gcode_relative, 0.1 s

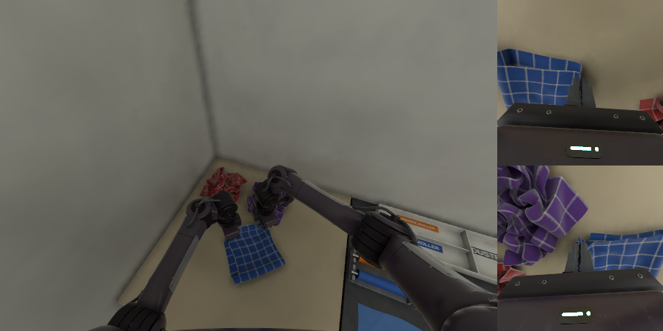R 499 -56 835, 2 1 -100, -93 -38 -2, 2. L 448 71 835, -4 -2 -100, 92 38 -5, 2. Base. Head 0 49. Camera 137 1 1593, 66 0 -75, 0 -100 0

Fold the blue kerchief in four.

T1 G91 G1 X-8.0 Y-3.9 Z9.7 A0.8 B-1.1 C0.5 S3.3
T2 G91 G1 X-8.7 Y-4.0 Z9.9 A0.1 B-1.6 C0.2 S3.8
